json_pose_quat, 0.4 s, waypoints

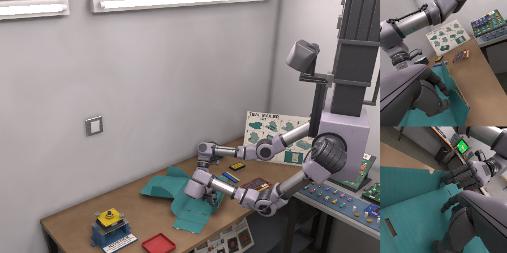R 598 -36 18, 13 8 -99, -35 94 3, 41, tips 12 8 123, 24 86 126, 5 43 74, -11 40 66, -27 38 59. L 512 54 47, -20 -26 -95, -3 97 -26, 0, tips 14 -36 124, 21 -57 126, 5 -43 74, -11 -40 66, -27 -38 59. Base. Camera 120 1523 1119, 30 -86 -40, -94 -34 2
{"right": {"position": [0.598, -0.036, 0.018], "rotation": [0.069, -0.177, 0.981, 0.029], "gripper": 0.041, "thumb": [0.012, 0.008, 0.123], "index": [0.024, 0.086, 0.126], "middle": [0.005, 0.043, 0.074], "ring": [-0.011, 0.040, 0.066], "little": [-0.027, 0.038, 0.059]}, "left": {"position": [0.512, 0.054, 0.047], "rotation": [0.099, 0.001, -0.987, 0.130], "gripper": 0.000, "thumb": [0.014, -0.036, 0.124], "index": [0.021, -0.057, 0.126], "middle": [0.005, -0.043, 0.074], "ring": [-0.011, -0.040, 0.066], "little": [-0.027, -0.038, 0.059]}, "base": [0.000, 0.000, 0.000]}

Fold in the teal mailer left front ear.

{"right": {"position": [0.591, -0.035, 0.001], "rotation": [0.066, -0.171, 0.983, 0.029], "gripper": 0.026, "thumb": [0.023, 0.013, 0.125], "index": [0.024, 0.085, 0.126], "middle": [0.005, 0.043, 0.075], "little": [-0.027, 0.038, 0.060]}, "left": {"position": [0.512, 0.057, 0.050], "rotation": [0.099, 0.004, -0.987, 0.126], "thumb": [0.015, -0.037, 0.124], "index": [0.021, -0.056, 0.126], "middle": [0.005, -0.044, 0.074], "ring": [-0.012, -0.040, 0.066]}}
